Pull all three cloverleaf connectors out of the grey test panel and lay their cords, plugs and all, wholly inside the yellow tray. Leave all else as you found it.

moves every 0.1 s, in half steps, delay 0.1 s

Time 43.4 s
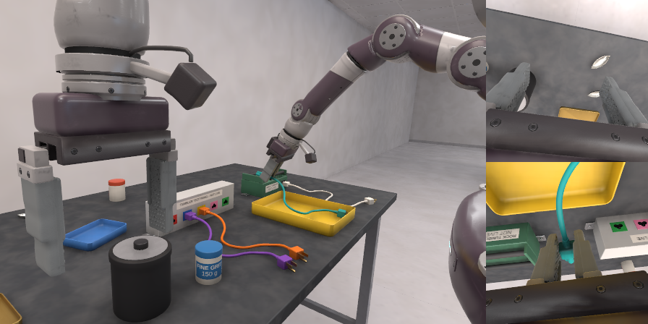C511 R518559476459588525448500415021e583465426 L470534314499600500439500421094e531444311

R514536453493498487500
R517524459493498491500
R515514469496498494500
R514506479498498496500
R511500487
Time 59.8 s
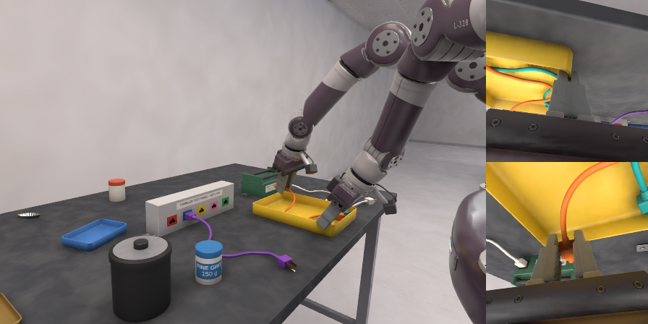C511 R533566480490591540421517441021e579469424 L550574430458585532439500421002e574473366

hold
hold
hold
hold
R499506492496502500500
R497514486492502503500
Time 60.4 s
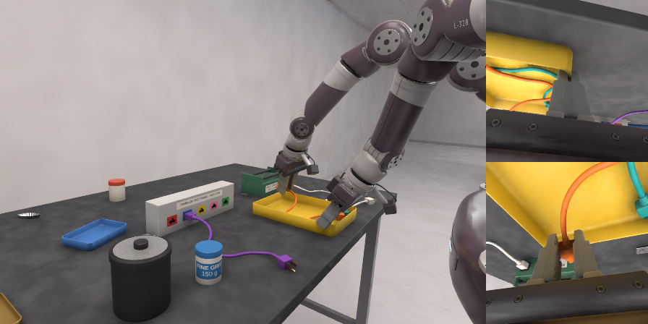C511 R533567479490591540421517441021e579468424 L550574430458585532439500421002e574473366

R494524478488502503500
R492530473484502505500
R485530467483500507500
R483524463483500507500
R483518467487500507500
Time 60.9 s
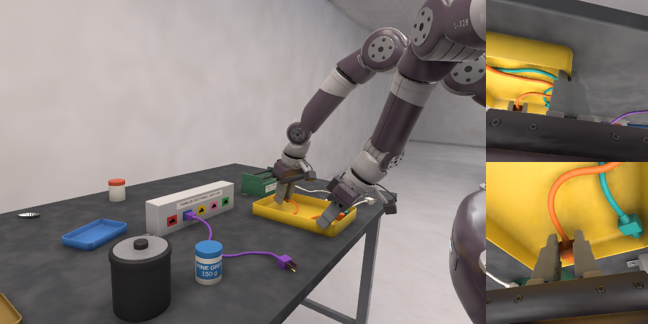C511 R531574473487595528420506441021e577472426 L550574430458585532439500420002e574473366

R486510475491500507500
R493504485
hold
hold
R500498498500502500500
hold
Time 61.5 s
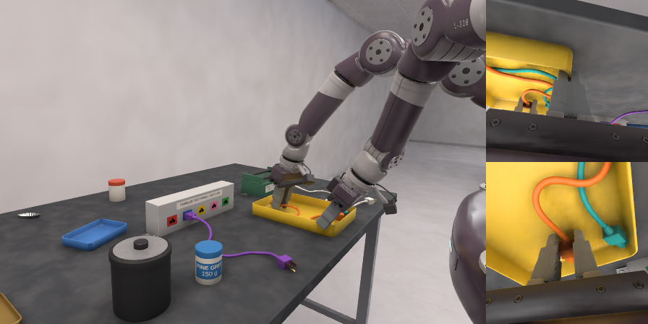C511 R528577469483596522420500440021e576473426 L550574430458585532440500420002e574473366

hold
R500498496500500500511
hold
hold
hold
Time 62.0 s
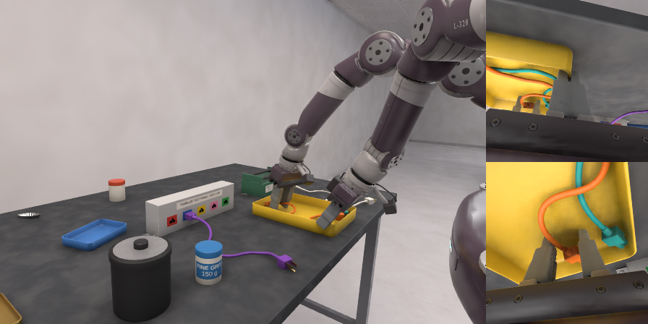C511 R528577469484596522420500441032e576473426 L550574430458585532439500420002e574473366

R502496498 L500498498500500502534
hold
hold
hold
hold
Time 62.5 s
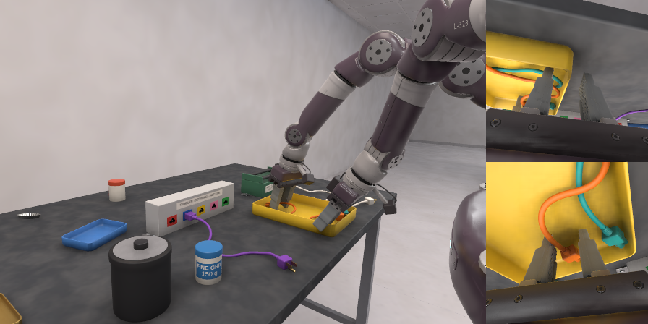C511 R528577469484596522419500441032e576473426 L550574430457585532439500420036e574473366

hold
hold
R500484498 L503482494
R500468498 L505462492
R500450496 L503444482500500498500
R500438496500500500508 L496438470
